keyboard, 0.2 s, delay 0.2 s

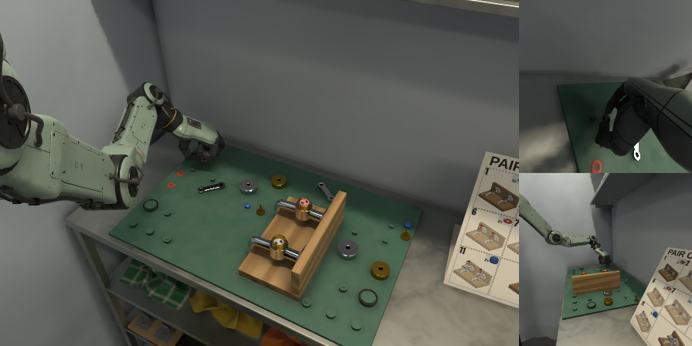R -183 810 975, 0 100 0, 98 0 19, 7, tips 23 37 129, 24 74 131, 8 54 76, -13 51 68. Base. Camera 841, -2 66 75, 100 3 0

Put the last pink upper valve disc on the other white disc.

> d11 r16 s22 q5 x7
